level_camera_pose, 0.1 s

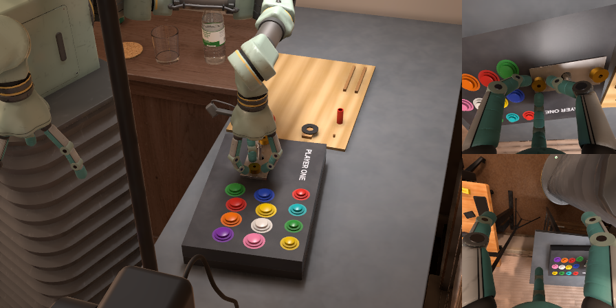R -365 748 943, 0 100 0, 67 0 74, 142, tips 0 -82 147, 71 41 147, -71 41 147. L 6 936 1165, -1 100 0, -12 0 99, 29, tips 0 22 147, 20 -11 147, -20 -11 147. Base. Camera 1022, -3 61 79, 100 5 0
R409687486500600500567500574142t500500500i500500500m500500500 L502734541499600500488500599029t500500500i500500500m500500500 B500500500

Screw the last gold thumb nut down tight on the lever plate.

L501735541499600500492499600019t500495500i495502500m505503500
